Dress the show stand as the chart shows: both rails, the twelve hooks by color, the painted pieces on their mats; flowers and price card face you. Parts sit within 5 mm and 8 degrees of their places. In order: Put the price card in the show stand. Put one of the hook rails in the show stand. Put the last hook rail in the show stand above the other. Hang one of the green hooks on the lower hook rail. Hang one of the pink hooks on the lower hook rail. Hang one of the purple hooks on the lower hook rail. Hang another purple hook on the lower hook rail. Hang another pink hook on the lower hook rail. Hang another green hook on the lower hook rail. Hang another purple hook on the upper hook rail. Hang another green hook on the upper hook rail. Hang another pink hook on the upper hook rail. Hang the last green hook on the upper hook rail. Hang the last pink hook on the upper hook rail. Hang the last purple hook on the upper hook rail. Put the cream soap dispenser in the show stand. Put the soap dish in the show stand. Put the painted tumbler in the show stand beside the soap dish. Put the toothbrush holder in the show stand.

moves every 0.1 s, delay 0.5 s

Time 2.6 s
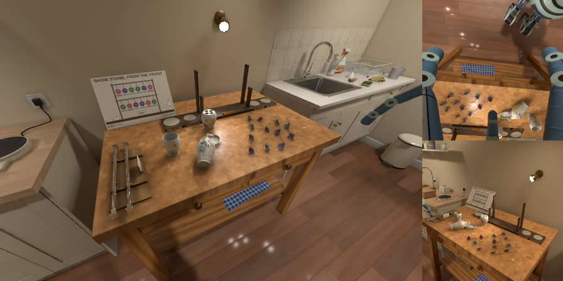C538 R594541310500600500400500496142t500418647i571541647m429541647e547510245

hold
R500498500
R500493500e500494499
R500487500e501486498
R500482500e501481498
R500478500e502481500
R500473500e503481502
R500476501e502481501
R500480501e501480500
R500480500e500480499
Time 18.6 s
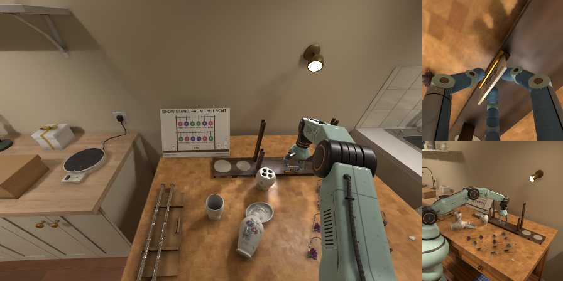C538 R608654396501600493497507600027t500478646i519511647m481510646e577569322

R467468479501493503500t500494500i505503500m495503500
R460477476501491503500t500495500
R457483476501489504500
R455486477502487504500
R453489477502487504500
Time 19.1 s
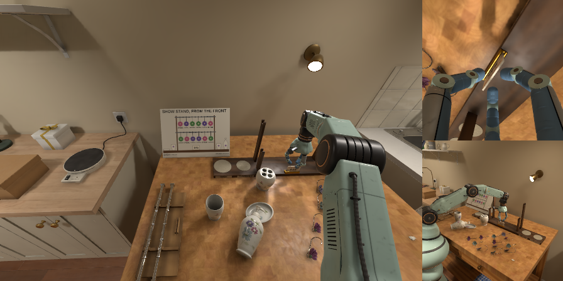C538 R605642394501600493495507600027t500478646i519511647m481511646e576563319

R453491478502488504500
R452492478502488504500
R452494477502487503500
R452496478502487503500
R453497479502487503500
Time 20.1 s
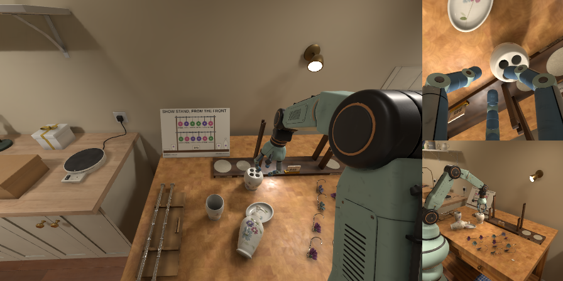C538 R555628369491600500452496588038t500473646i524514647m477514646e554527294

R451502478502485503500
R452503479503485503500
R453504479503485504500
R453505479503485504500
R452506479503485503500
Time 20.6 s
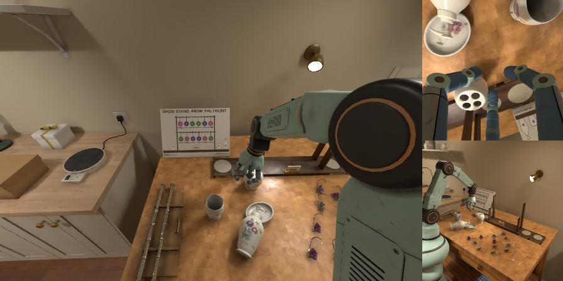C538 R528628357486599502431489572038t500473646i524514647m477514646e545520284

R451508479504484503500
R452509479504484504500
R453510480504485504500
R454512480504485504500
R454514481503485503500
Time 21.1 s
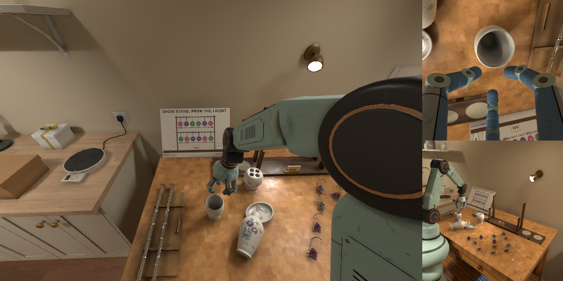C538 R501630345480598503414481548038t500473646i524514647m477514646e538518278

R453517481503486503500
R455521482503487503500
R458525483502487502500
R465528487500490500500
R476528493498494499500
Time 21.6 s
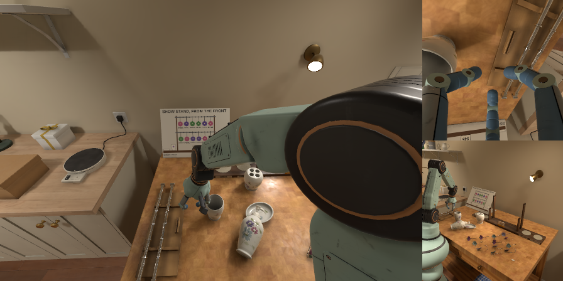C538 R475636334474597504405474519038t500473646i524514647m477514646e529519277

R486520497
hold
hold
R501500500500500500500
hold
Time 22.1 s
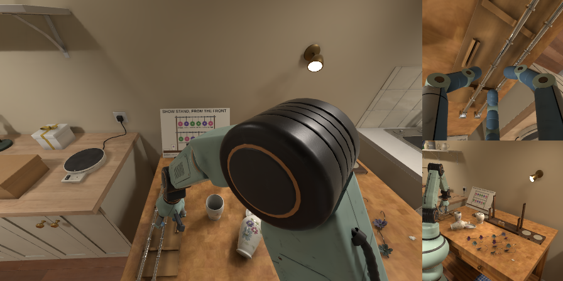C538 R453649325472596500404472497038t500473646i524514647m477514646e515526281

hold
R499508502
R496518504t500502500i498499500m501499500
R495520504t500511500i489494500m510494500
R496517502t500511500
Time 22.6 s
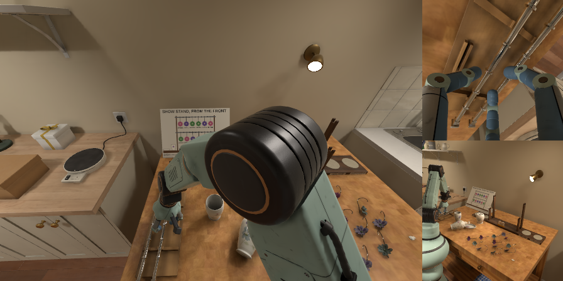C538 R450652325472596499404472496038t500473646i524514647m477514646e511529284

R498509500t500512500i489494500m510494500
R499503500t500502499i497498498m503499499
Rt500505497i494495496m505495496
Rt500509494i490491492m509492493
Rt500511494m509492494
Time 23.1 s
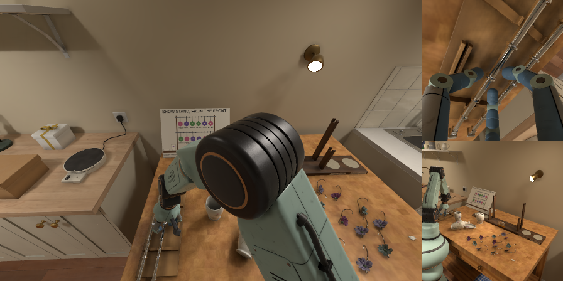C538 R449659326473596499404473496027t500479647i519511647m481511647e508533287

Rt500513494i493492495
Ri496493497m504493497
Rt500512495i497492498m503493498
hold
hold
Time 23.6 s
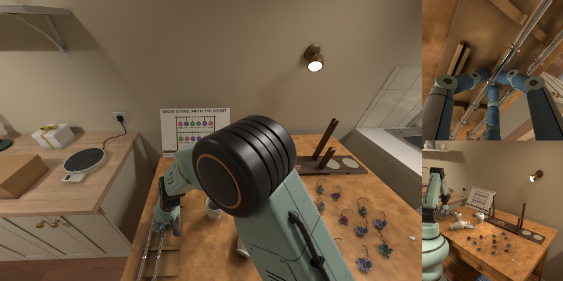C538 R448661326473596499404472496014t500482646i510508644m489508644e506535288

R500488500t500513494i498491497m502492497
R502476500501501501500
R507465503503502502500
R515458506504503503500t500512495i492494495m507494496
R524458509503506503500
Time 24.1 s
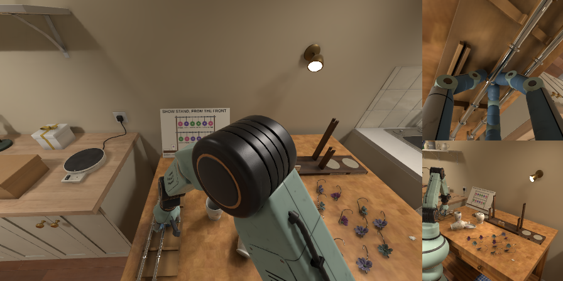C538 R448661326472596499404472496012t500482647i509508644m490508644e506535288

R532462513501509502500
R537466516499511501500
R540471517498512500500i496492496m504494497
R542475518498513499500
R543478518497513498500
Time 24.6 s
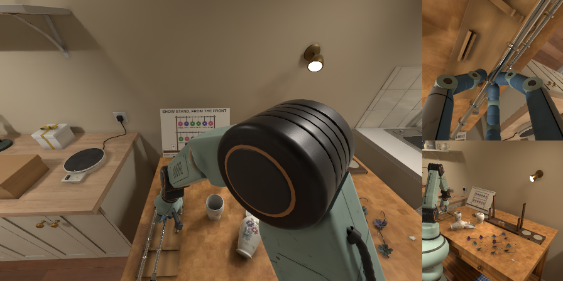C538 R453644328469595504405469499011t500482647i508507644m491507644e514526282

R544480519496514497500
R546482520496515497500
R546484520497515498500t500512494m503493497
R546485520497515498500
R546486519497515497500i497491497
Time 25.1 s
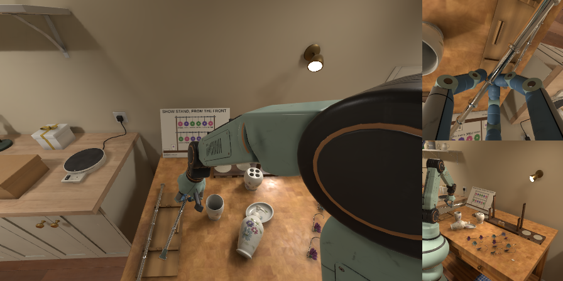C538 R474628337469595509407468520010t500482647i507508643m493507643e530517273

R547487520497515497500
R548488520497515498500
R547490520498515498500
R548490521498516497500t500513494m502493497
R548491521497515497500
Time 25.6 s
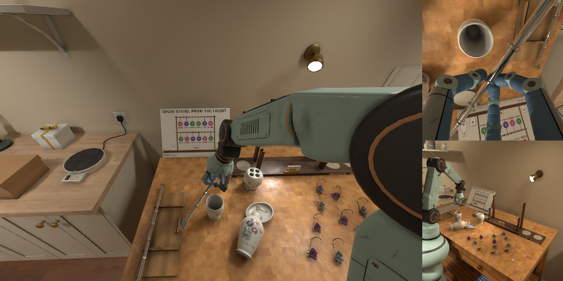C538 R500619347475596510416474547010t500482647i507507643m492507643e539515270

R547492521497514498500
R548493521497515498500
R548494521497515497500
R548495521497514497500i498491497m501493498
R548496522497514498500
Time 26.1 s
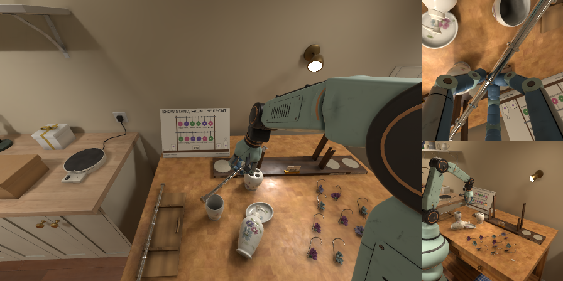C538 R526612358482598511432479570010t500481647i507507644m493507643e545515272

R548497522498514498500
R548498522498513497500
R547499521497513497500
R548501522497513497500
R547503523497513497500
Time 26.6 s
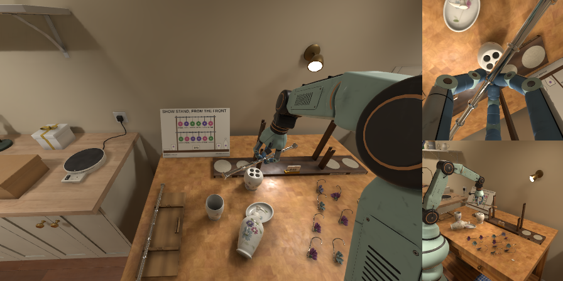C538 R553609369488599509453486587010t500481647i507507644m492506643e551519281

R546505523498512497500
R545507524499512497500i499491497m500493498
R543512524500511497500
R539518525500508498500
R528522522501505498500
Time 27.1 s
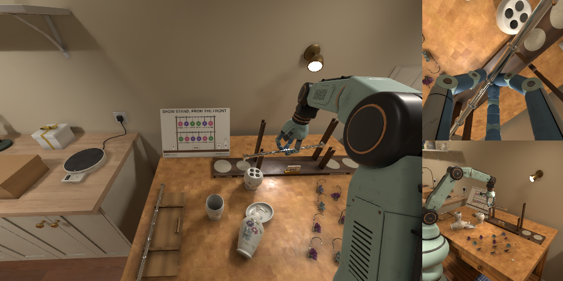C538 R580609382494600506476493597010t500481647i507507644m492506643e560528294

R516523518
R506513510
hold
R500499500t500514493i500491498m500494499
hold
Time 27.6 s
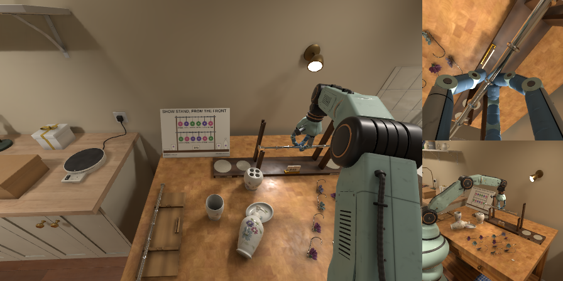C538 R603615395499600504495496600010t500481647i507506644m492506643e572546310

R501500502
R503502510499499502500
R505507516498498503500
R504514512498498503500
R501515504
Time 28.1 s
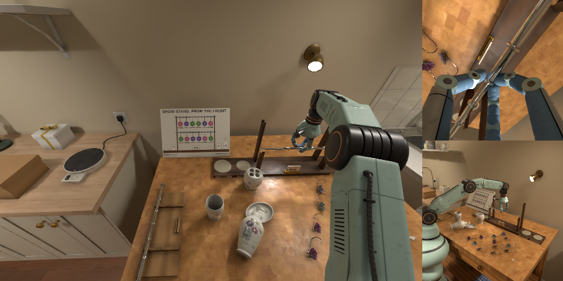C538 R606620398500600505496495600010t500481647i507506644m492506643e575553315

R500513500m499493498
R499512499t500511495i499495498m500496499
R500507500t500504499i500498500m500498500
Rt500499500i501500500m499500500
R500501500t500497500i503501500m497501500
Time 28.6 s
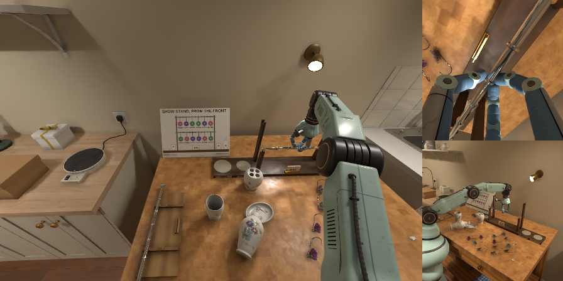C538 R607625403496600502494497600010t500481647i508506644m492506643e578566320

R500501500t500495499i505502500m495502500
Rt500491499i514506501m487506502
Rt500493499i514506502m487506502
Rt500498500i510504502m490504502
R500493499
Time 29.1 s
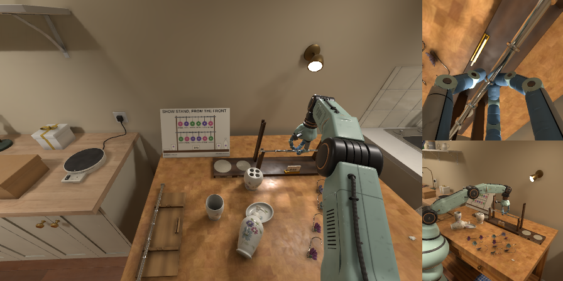C538 R607629403496600503494497600012t500479647i508507644m492507643e578566321

R499478496m498501501
R493467490500503502500i501500501
R480469481499508505500
R469475476499513507500
R463484476499515508500
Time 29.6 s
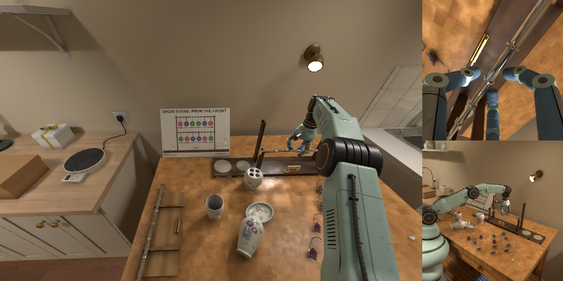C538 R607629403496600503494497600037t500472646i522513646m478513645e578566321

R462490477499516509500
R462494478499516509500
R462496479499516509500
R461498479499517509500
R458500478498517509500
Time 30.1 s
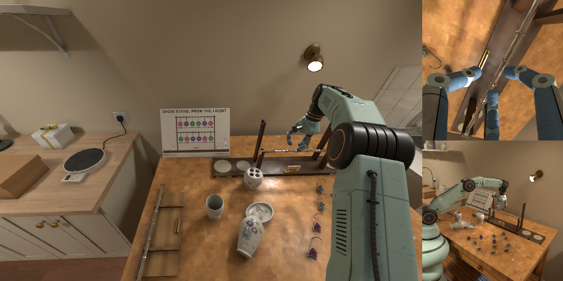C538 R597614395489599503508498600038t500473647i523513647m477513646e574551313

R454502477497516509500
R453503476497515508500
R452504476496514508500
R452504476496513508500
R452506477496512507500
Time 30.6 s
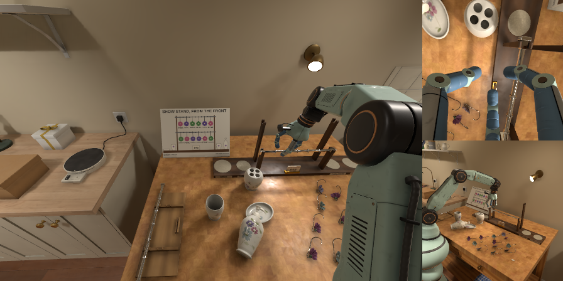C538 R575612383475596508538503592038t500473647i523513647m477513646e566533299

R452507477495511506500
R452507477495511506500
R453508478495510506500
R453509478494510506500
R452510478494509506500
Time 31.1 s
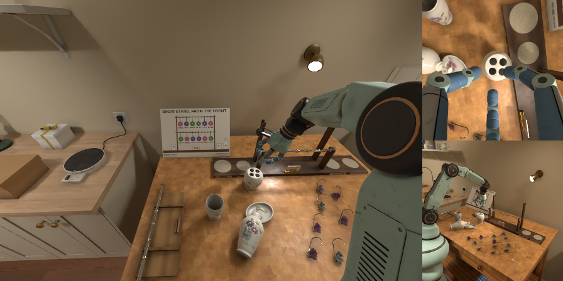C538 R549614370463592511561515578038t500473647i523513647m477513646e557522287

R452511478494509505500
R452511478493509505500
R453512478493508504500
R454513479493508504500
R454514479493509504500
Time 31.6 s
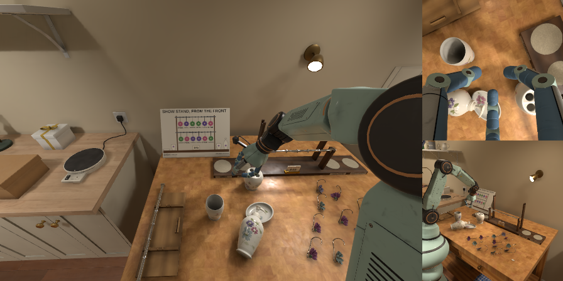C538 R522619358456589510573529562038t500473647i523513647m477513646e549518279

R452515479493510503500
R453516480492510502500
R453517479492510502500
R454518480492511502500
R453519480492512502500
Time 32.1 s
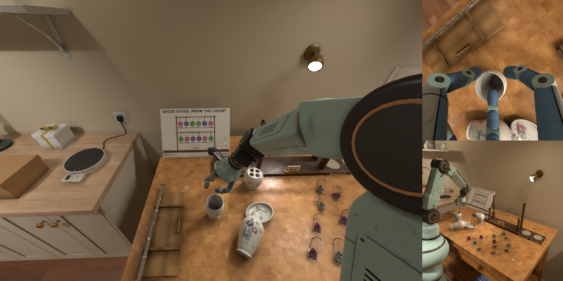C538 R495626346450586506579542545038t500473647i523513647m477513646e542517276

R455521481493511501500
R455524482493509500500
R457526484494507500500
R461528487495505500500
R468528491496501499500
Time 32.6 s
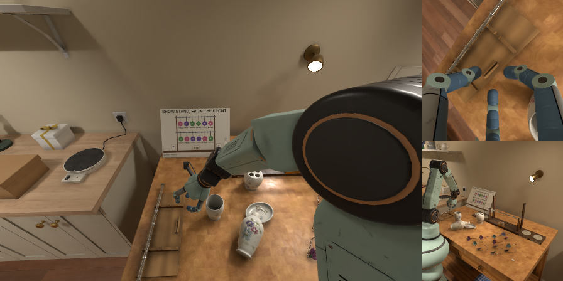C538 R469635334448585503584550521038t500473647i523513647m477513646e532519278

R478523495497499499500
R490511498
hold
hold
hold
